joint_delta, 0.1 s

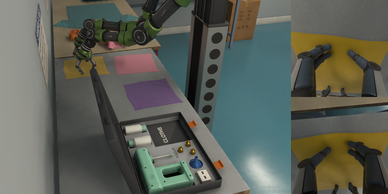R joints 17 12 84 15 -59 156, 586 -350 17, -1 0 -100, -100 -7 1, 41, tips 0 -30 145, 12 28 146, -12 28 146. L joints -42 34 50 -32 -58 -123, 574 -163 17, -2 0 -100, 100 6 -2, 40, tips 0 29 145, 12 -28 146, -12 -29 147. Torso joints 668. Base. Camera 564 1454 884, -18 -81 -56, -98 22 0

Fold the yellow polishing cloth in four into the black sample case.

R500501497498499500492t500504500i500496500m500496500 L500501496501501500481t500496500i500504500m500505500
